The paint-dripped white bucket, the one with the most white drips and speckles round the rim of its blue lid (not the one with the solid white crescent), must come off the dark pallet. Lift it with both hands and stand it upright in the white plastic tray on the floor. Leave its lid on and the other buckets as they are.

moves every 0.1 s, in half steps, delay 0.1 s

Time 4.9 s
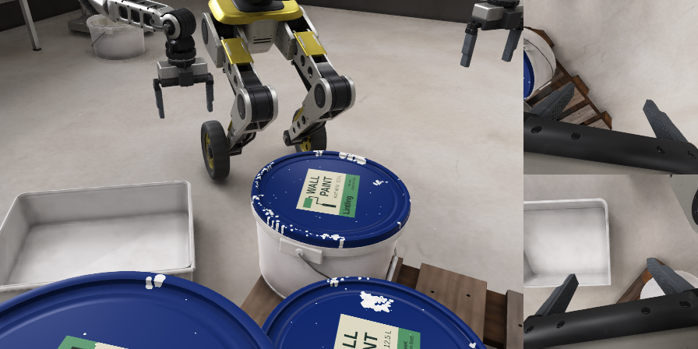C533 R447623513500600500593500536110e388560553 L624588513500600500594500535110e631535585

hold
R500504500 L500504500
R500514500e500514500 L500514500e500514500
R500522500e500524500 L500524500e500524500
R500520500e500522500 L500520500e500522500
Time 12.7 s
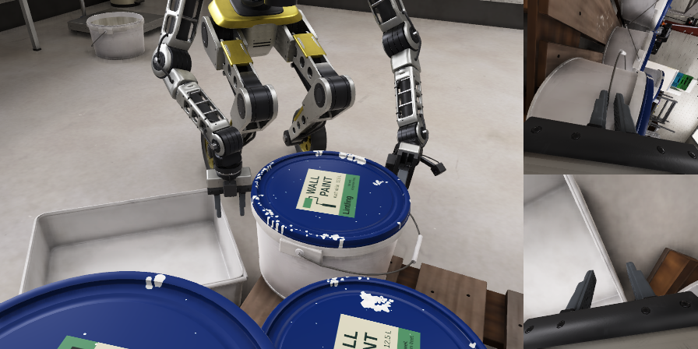C533 R474680492502600500599498514049e431601546 L574652469463526411490403476012e593593574

R487394487503506491500e451478494 L501466497491528482500
R485396488505506489500e453476490 L499470498490530485503
R485394488507506488500 L498470501491532487500
R487394487507506488500 L498468501492534488494
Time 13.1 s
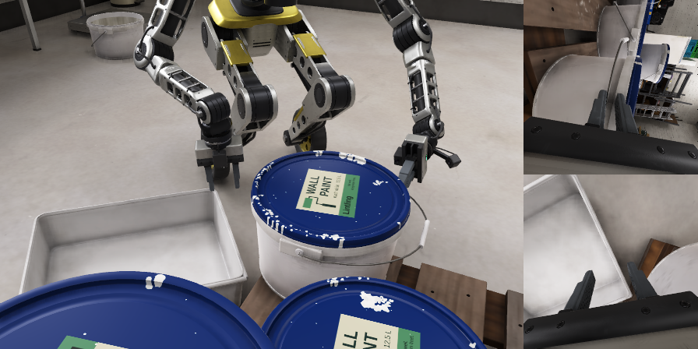C533 R471657490510599503599490509052e421596545 L574645469447525419474404487015e598587570

R487394484504506488500 L494466502491532487500
R492396481504508488503 L491466504487530484500
R505400475506510484500 L489464505485530484500
R519404463508512480500 L486462504485528484500
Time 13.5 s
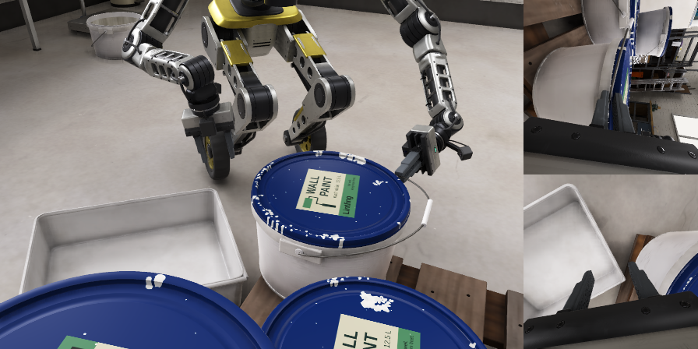C533 R470635486521598505598479503055e417592540 L572637470432526431462408503009e600581565

R532410455509512477500e517484446 L482462505482526483500
R543414450510512475500e510470436 L480460506480526484505
R547414448510514475500e506462433 L479458504477526484500
R547414445510516475500e514466438 L476458504477524484500
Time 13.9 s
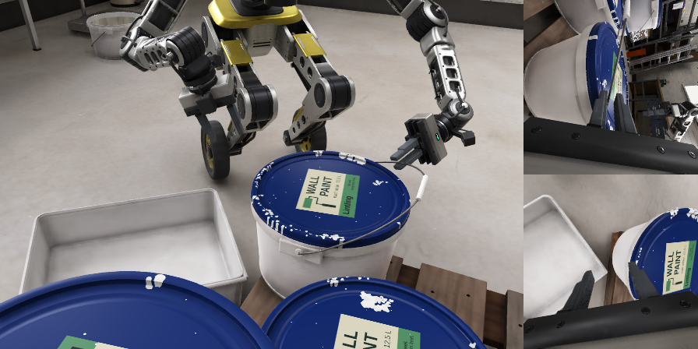C533 R479615475538592509592462491055e419586528 L568629471423526442453415525014e603577564

R553422446510514475500 L472456504477522484500
R560430446508512476500 L470456505476520482500
R572444445506512479500 L466460510478518478500
R583454445505510482500 L462466515480516477500
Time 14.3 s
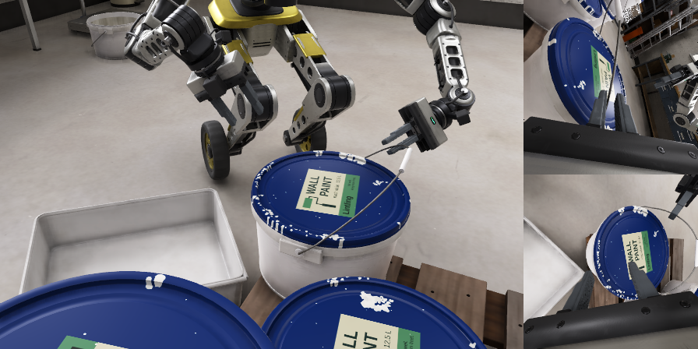C533 R492600463555583510583448479055e430583516 L561620472418528450447429546014e608572564

R589460446506510484500 L459472518481514474500
R589462446506510484500 L457480519480512473500
R586464445503510483500 L456484520480512473500
R580468450503510486500 L454488521480512473500
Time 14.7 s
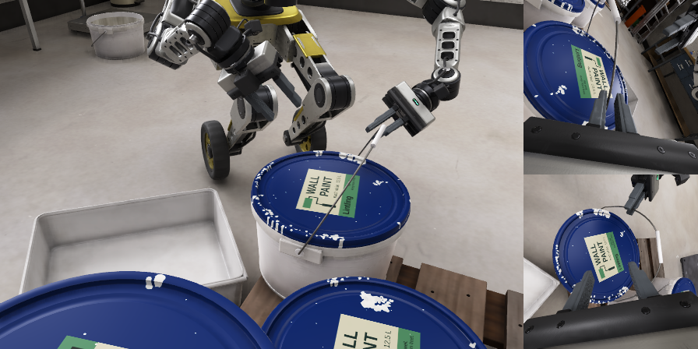C533 R511591452565575510574439471055e446577506 L552615476420538453440449561014e613567567

R560476463502508489500 L454492518481512474500e511470491
R537484476500504493500 L458496516483512475500
R517494486 L467498512488510482500
L479500509492508488500
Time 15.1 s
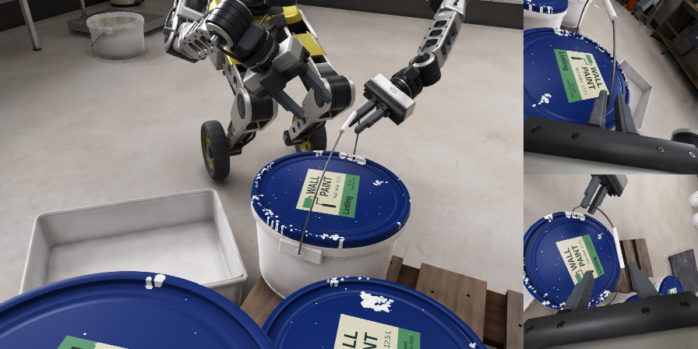C533 R521587446570571509570436468055e454573502 L543613479424546454438468571014e615561564

R500502500500502500500 L491500504
hold
hold
hold
R504506499 L500502500
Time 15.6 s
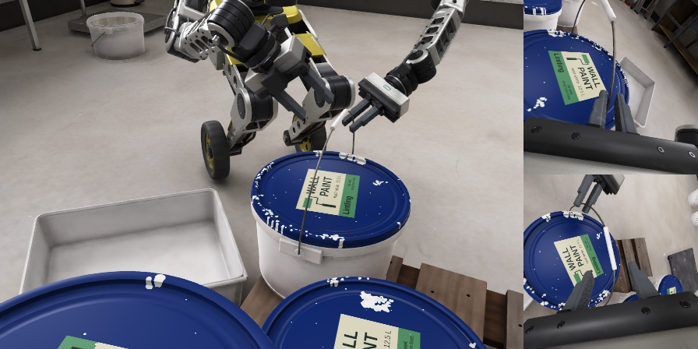C533 R521587446570571508569436467055e454573502 L542613480424547455438471573014e615560564

R512512499 L501502497500500500486
R523522502 L501502497
R531530503500500500497 L501502497
R535536503
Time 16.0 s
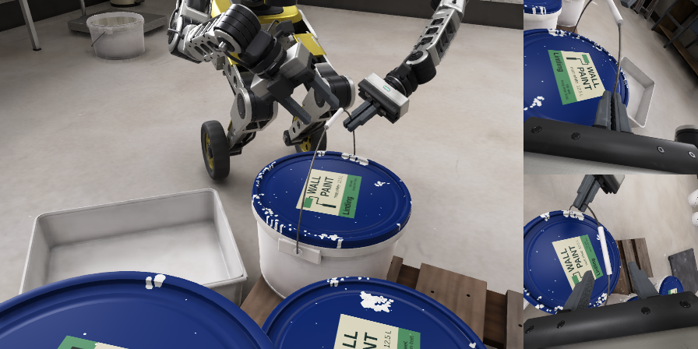C533 R525592446570571508569436468052e456574503 L542614480424547455438470573003e615561563

R534536501500500500495
R532532501
R527528501500500500494
R516518502
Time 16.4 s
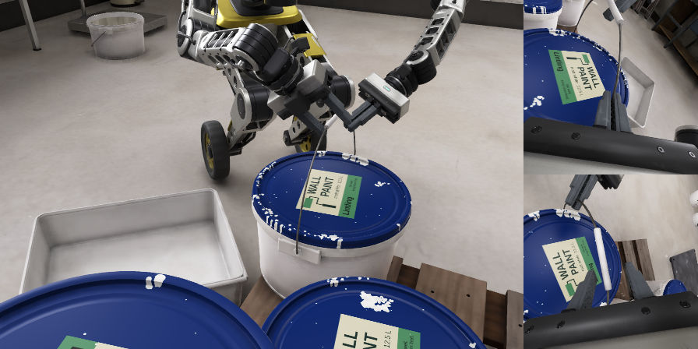C533 R532599446570571509570436467041e461575504 L542614479424547455438470573003e615561563

R508508502
hold
hold
R500500500500500500495
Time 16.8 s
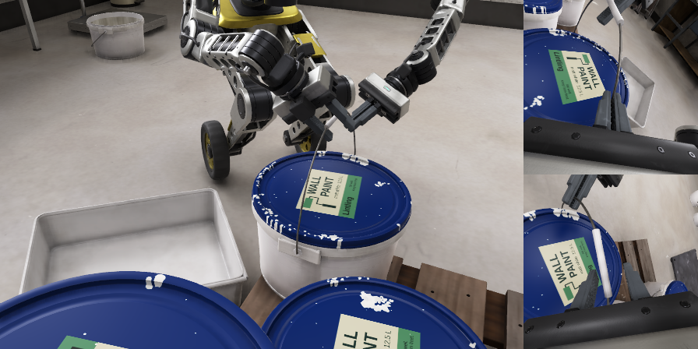C533 R533600447570571509569436468041e462575504 L542614479424547455438470573003e615561563

hold
R500500500500500500464
hold
R502494499
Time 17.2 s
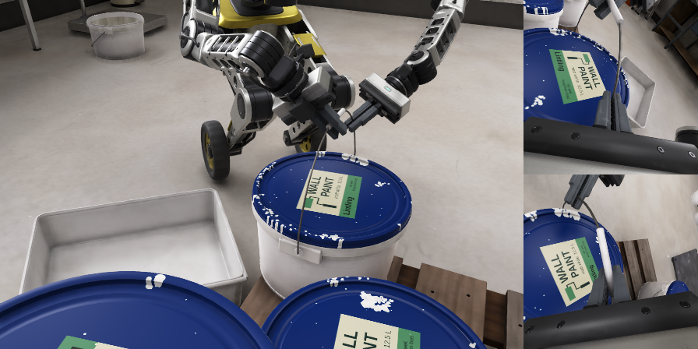C533 R533601447570571509570436467009e461576504 L542614479424547454438470572003e615561563

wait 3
R500490500 L498496501
R500484500 L498492501
R499478498 L498484501
R499474498 L498478501
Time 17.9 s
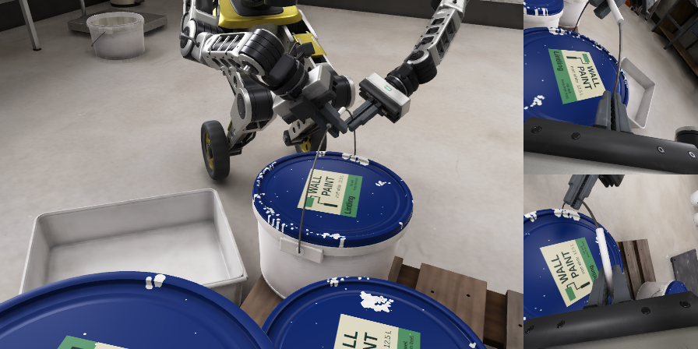C533 R533599447570571508570436468009e461575504 L542613479424547454438470572003e615560563

R493468500 L495476503
R488470503500502500500 L491478504499504498500
R481476503502506499500 L487484506499504496500
R473482506502506499500 L479488509501504494500
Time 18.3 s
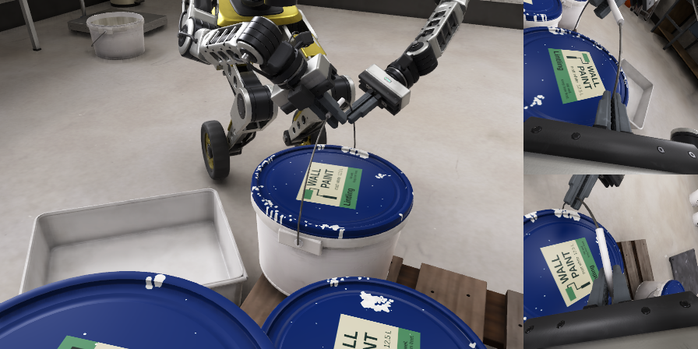C533 R531594447569572507569436467009e459575504 L541608479424547455438471573003e616556562

R461488509502508499500 L472494509501506494500
R453492512502510499500 L466500510501508494500
R442496514502512499500 L457502511500508493500
R434496517502514499500 L451502513501508490500
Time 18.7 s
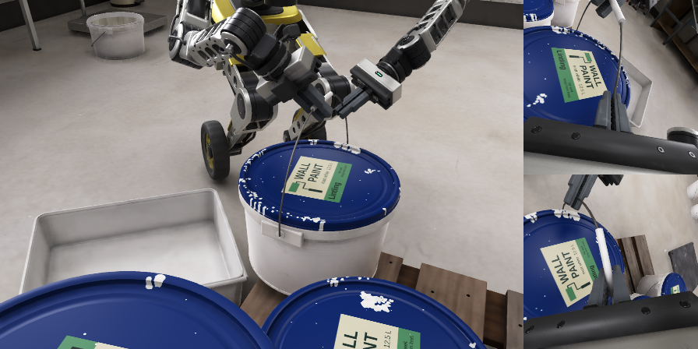C533 R523593450570571503567436462009e451580508 L534606481424550458440472575003e614552558

R424496519502516499500 L445502515502510489500
R416494522502516499500 L438502515502510489500
R408494525502518499500 L432502516499512488500
R402494529502520499500 L427502517499512488500
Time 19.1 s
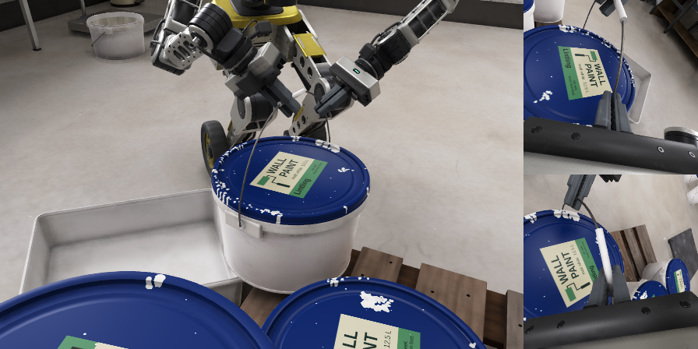C533 R506593454570571495562436454009e437586516 L521607484425555463443477579003e607544549

R402492536500522500500 L428502521498512489500
R405488541498522504500 L432502524496512491500
R413484546497522507500 L438500526493512493500
R420482550496522508500 L441500527491512494500
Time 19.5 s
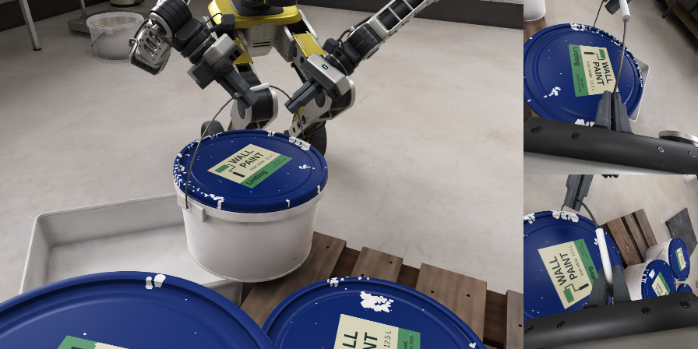C533 R486591462567572482555436446009e421589530 L506607488426560468450483585003e596536540

R428480550494522509500 L447502528491512497500
R432480550493520512500 L450502526490510499500
R435480547493520512500 L451502520490510499500
R437482542495520511500 L452504518492510498500
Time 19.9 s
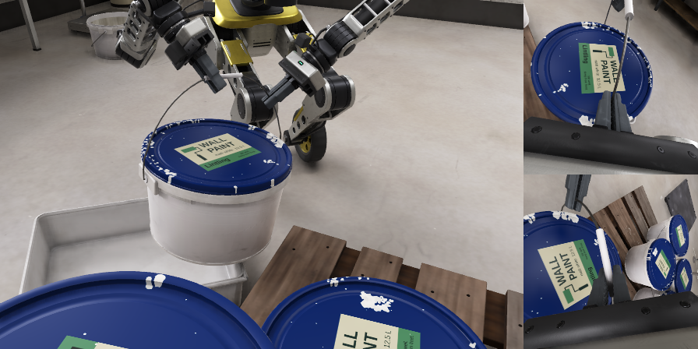C533 R471588473557576468550437440009e411589544 L494607494424558469457491590003e586532536

R442484536497520509500 L454504511493508500500
R447486528497518509500 L457504507493508500500
R449490521497514507500 L459506503494506499500
R452492518498514504500 L460504500496506498500
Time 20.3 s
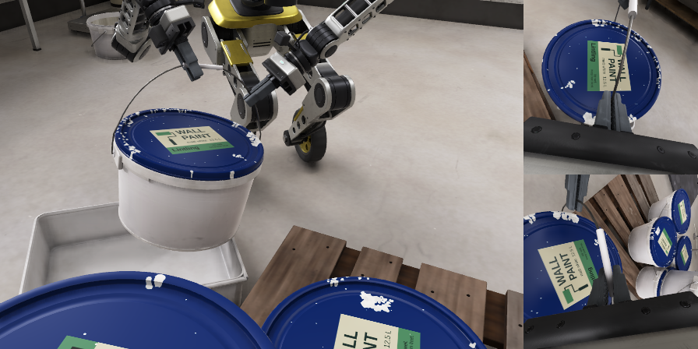C533 R459586480546578457545438435009e408589553 L483607496422556471463497593003e578532533

R456492513499512503500 L465504497498506497500
R459492510501510502500 L467504498498504497500
R465494509501508502500 L473504496499502496500
R473494506500506500500 L478504495499502496500
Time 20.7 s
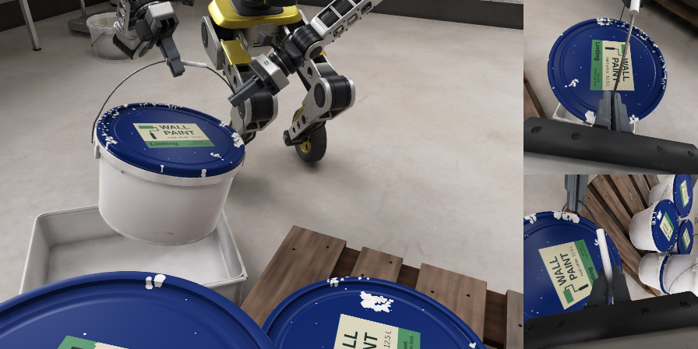C533 R450586482541579453540439432009e407590559 L475608496422556473467500594003e571533531

R481494503500504500500 L485502495
R485494503500502500500 L492502498
L496502498
hold
